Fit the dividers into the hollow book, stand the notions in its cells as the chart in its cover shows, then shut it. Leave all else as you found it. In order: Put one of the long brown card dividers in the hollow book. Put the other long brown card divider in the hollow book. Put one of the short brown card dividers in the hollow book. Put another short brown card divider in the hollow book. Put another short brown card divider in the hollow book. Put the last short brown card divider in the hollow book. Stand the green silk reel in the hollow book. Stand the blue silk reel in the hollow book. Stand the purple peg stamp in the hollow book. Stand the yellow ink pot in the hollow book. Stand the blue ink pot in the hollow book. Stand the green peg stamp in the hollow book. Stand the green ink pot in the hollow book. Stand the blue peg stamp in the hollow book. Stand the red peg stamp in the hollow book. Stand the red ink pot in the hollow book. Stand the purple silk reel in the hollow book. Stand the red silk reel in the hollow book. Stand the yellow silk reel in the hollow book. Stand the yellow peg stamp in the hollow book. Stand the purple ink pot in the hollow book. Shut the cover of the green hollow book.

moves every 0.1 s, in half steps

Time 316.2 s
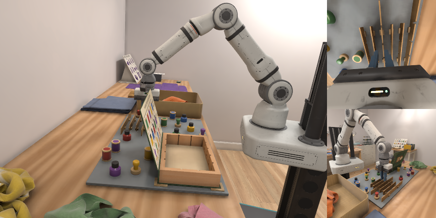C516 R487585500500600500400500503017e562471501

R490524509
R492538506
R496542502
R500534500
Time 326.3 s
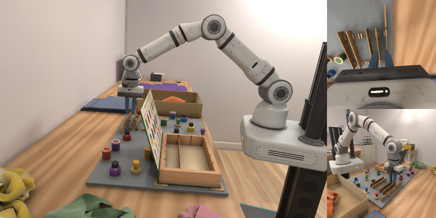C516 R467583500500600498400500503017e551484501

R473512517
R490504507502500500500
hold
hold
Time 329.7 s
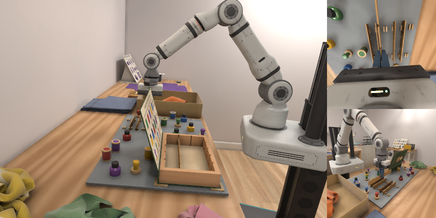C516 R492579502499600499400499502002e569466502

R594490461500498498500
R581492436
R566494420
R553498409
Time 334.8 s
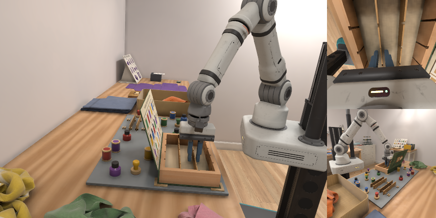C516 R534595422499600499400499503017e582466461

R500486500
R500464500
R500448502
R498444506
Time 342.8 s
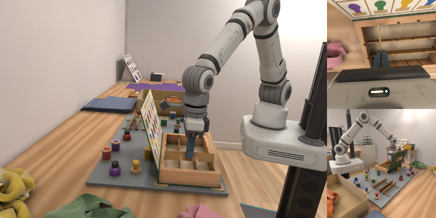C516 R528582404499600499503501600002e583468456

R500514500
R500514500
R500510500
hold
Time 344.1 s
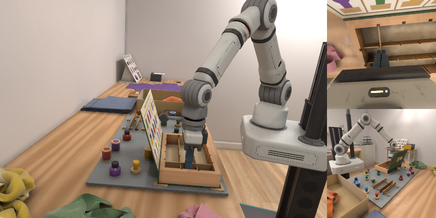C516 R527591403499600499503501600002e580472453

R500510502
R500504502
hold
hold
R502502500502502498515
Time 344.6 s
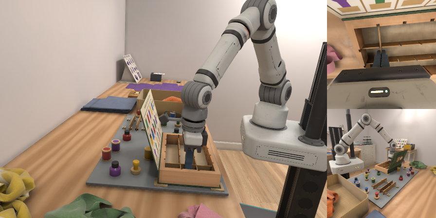C516 R527592403499600499503501600002e580473453

hold
hold
hold
hold
hold
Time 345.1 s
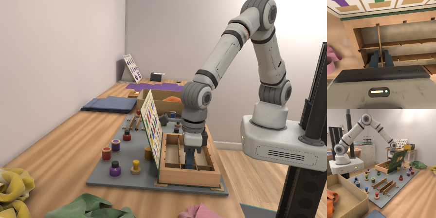C516 R528592403500600500504500600017e579473452

R500488500
R500464500
R498452502500496502500
R498456506500488502500
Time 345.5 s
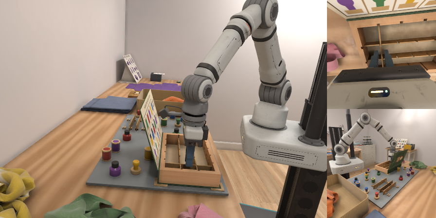C516 R528586404499600500502501600017e581470454

R495466518500478500500
R490476539500470500500
R483484561500464502500
R480492579500460502500
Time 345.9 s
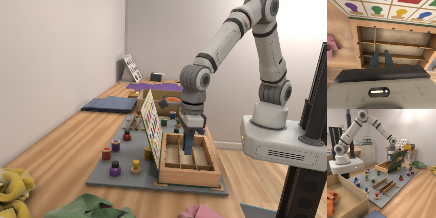C516 R525581411498600499482501598017e583466460

R479496593500460502500
R477498599498460502500
R479498601498460502500
R479500601500462502500
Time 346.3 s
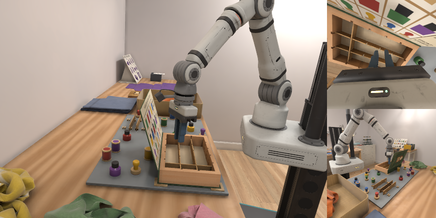C516 R520580432497600497454501589017e583462471

R481500601500462502500
R481500599500460502500
R477498599500460502500
R473498600500460502500
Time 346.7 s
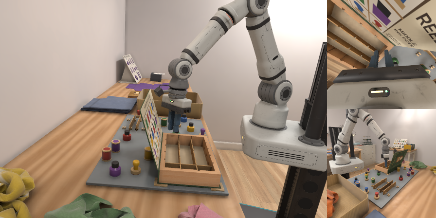C516 R515580454496600496430500572017e582459482

R469500600500460500500
R465502602502460500500
R459504600502460500500
R453504601502460500500
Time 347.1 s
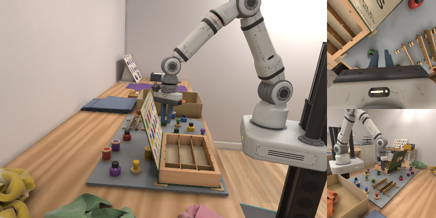C516 R508581475497600495412500548017e578460491

R447504599504462500500
R443508595504462500500
R446512581504462500500
R455514566504462500500
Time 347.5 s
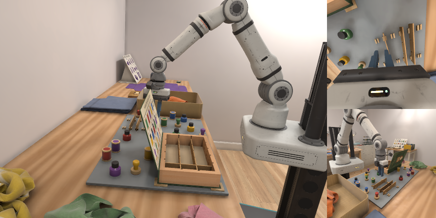C516 R496582495499600497402500521017e569465499

R472512544504468500500
R485510521504478500500
R494506506502486502500
hold
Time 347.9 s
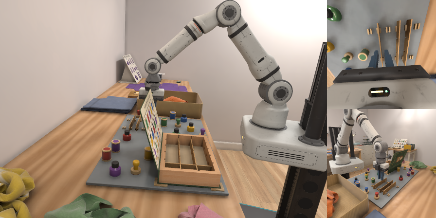C516 R492585501499600499400499503017e565468502

hold
hold
hold
R504512498
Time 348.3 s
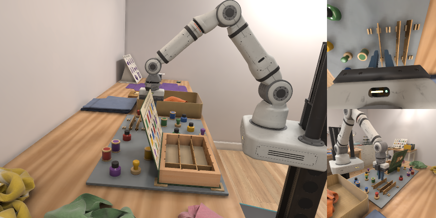C516 R492585501499600499400499503017e566468502

R506526496
R504538498
R502542500
R500534500
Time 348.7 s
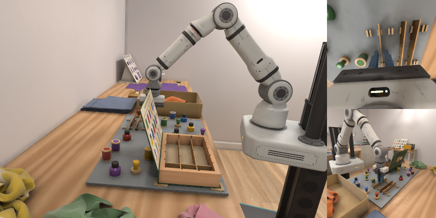C516 R493593501499600499400499503017e562471502

R500522500
R500510500
hold
R500500500
hold
R500500500500500500483
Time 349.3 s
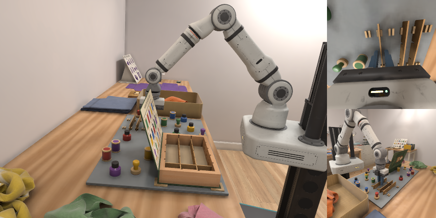C516 R492595501499600499400499503017e561472502

hold
hold
hold
hold
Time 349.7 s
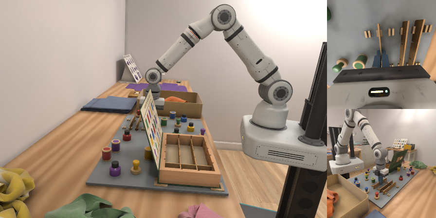C516 R492595501499600499400499503002e561473502

hold
R500496500
R500476500
R500454500500502500500
R500448500500504500500
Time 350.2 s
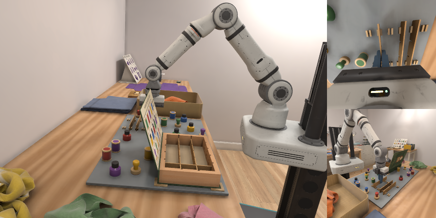C516 R492590501499600499400499503002e563470502

R502454498500508500500
R510466491500518500500
R519474485500528498500
R531480474500536498500
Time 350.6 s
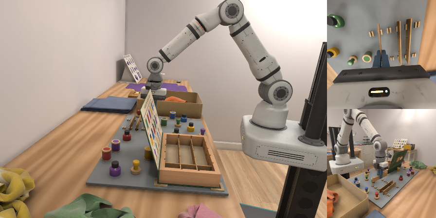C516 R494582499499600499401499516002e568466501

R542484464500538500500
R552486455500538500500
R559486451500538498500
R561486449500538498500
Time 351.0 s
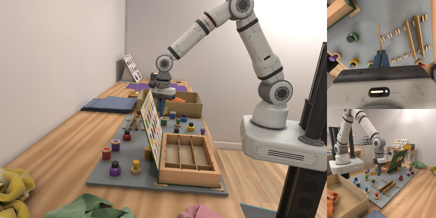C516 R505579491499600499410500543002e576460497

R563486445500538500500
R563486443500538500500
R559488439500540500500
R553490435500540498500
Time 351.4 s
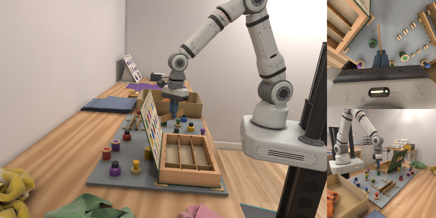C516 R518577478499600499426499567002e586455492

R546492431500538498500
R536496424500538498500
R530500418498538500500
R519502411498538500500
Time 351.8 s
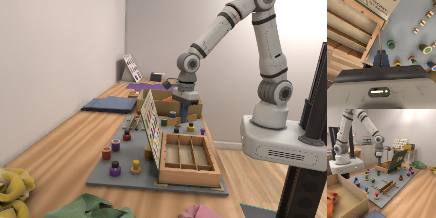C516 R527576462499600500448500585002e591453486

R513504403500538500500
R507508396500536500500
R502510392498534500500
R498512390498532500500
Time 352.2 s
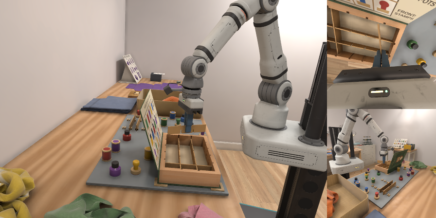C516 R529577440499600500472500596002e589457476

R494514392498530500500
R493516400500530500500
R494518416500530500500
R497516448498526500500
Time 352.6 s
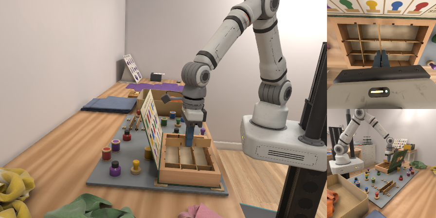C516 R528581419499600500495500600002e585463464

R499512478498518500500
R500504494
hold
hold
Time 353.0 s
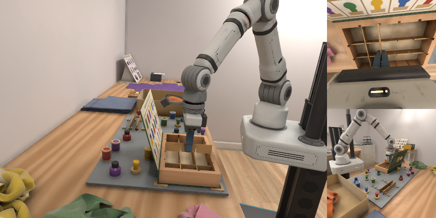C516 R528582415500600499503501600002e584465462

hold
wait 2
R498502502500502500500
R498506502
R500510500
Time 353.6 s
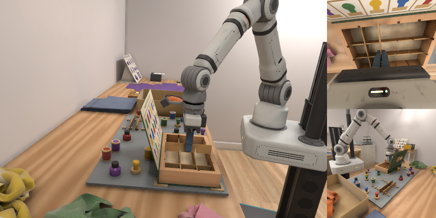C516 R528583416500600499504501600002e583465462

R500510500
R500512500
R500514500
R500512500
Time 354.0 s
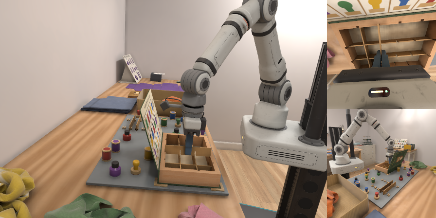C516 R528586416499600499503501600002e582466461

hold
hold
hold
R500506500
R500514500
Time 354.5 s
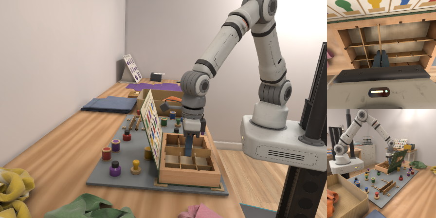C516 R528587416499600499504501600002e582466461

R500522500
R500526500
R502524500
R502522500
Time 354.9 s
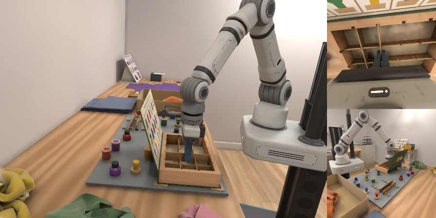C516 R528592416500600499504501600002e580469459

R500516500
R500510500
R500506500
hold
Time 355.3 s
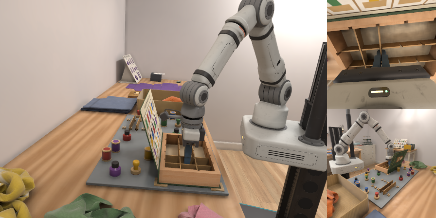C516 R528594416499600499504501600002e579470458

hold
R500502500500500498515
hold
hold
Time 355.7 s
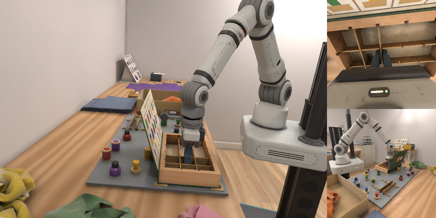C516 R528594416499600499504501600014e579470458

hold
hold
hold
R500488502
R500466502
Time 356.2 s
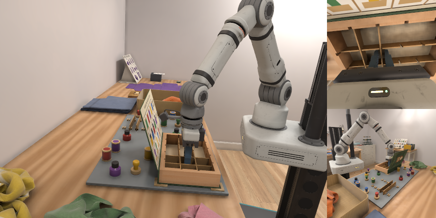C516 R528594416500600499504501600017e579470459

R502452500500498500500
R500448500500496502500
R497458510500488502500
R493468524500476502500
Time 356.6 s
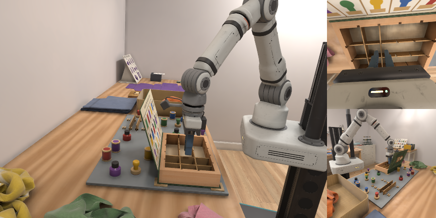C516 R528584416499600499499501600017e583465462

R488480547500468502500
R484486569500464504500
R479488587500464504500
R475492597498462504500
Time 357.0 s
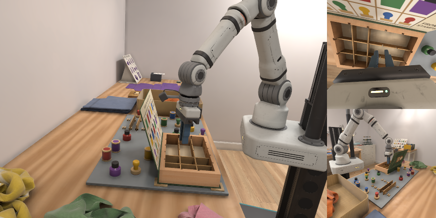C516 R524580430496600498474501597017e585461470

R471494600498462504500
R469494598500464504500
R467494594500464502500
R463498592500462502500
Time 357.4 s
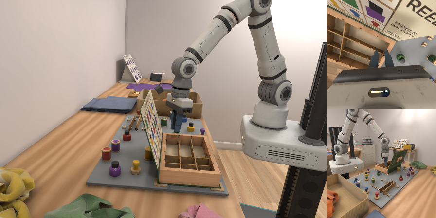C516 R517579451494600496449501586017e584458481

R457500588500462502500
R452500583500462500500
R448502577502462500500
R444506575502462498500
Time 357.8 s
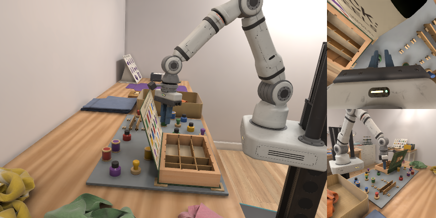C516 R507579469495600494427500568017e578460489

R440508571504462498500
R438508569504464500500
R438508569504464500500
R436508569504462500500
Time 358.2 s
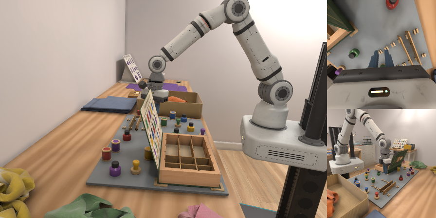C516 R493581485498600496411500546017e569466495

R435508567504462500500
R439508565502464500500
R451508557502464500500
R462510542504466500500
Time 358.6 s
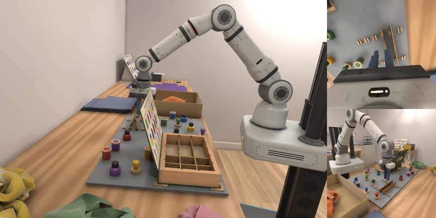C516 R481583499499600497402500520017e560474501

R475510525504472502500
R489508513502480502500
R496504506500488500500
R500502500500494500500
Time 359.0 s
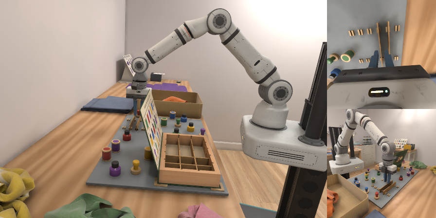C516 R477584502499600499400499503017e557477502

hold
hold
hold
R502512498
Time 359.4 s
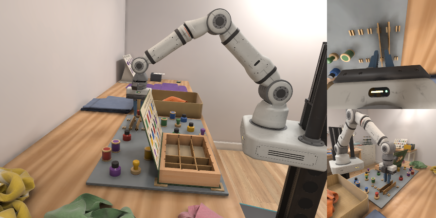C516 R477585502499600499400499503017e557477502

R506524496500502500500
R506538496
R502542498
R500536500
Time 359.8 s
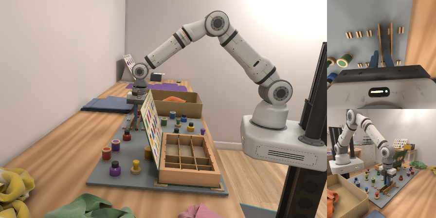C516 R478592501499600499400499503017e555479502

R500524500
R500510500
R500502500
hold
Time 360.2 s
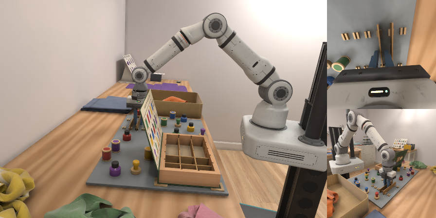C516 R478595501499600499400499504017e553481502

hold
R500500500500500500483
hold
hold
hold
